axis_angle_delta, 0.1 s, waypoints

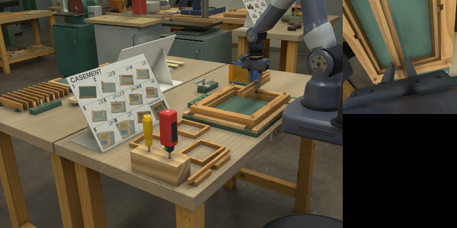R 380 -72 104, 0 0 -100, 100 -1 0, 29. Base. Camera -321 1456 642, 57 -73 -38, -80 -60 -4

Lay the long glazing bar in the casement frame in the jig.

position: 1.2 7.8 -0.3; rotation: 0.36 -0.49 -0.79 0.8; gripper: 0.0
base: 0.0 0.0 0.0
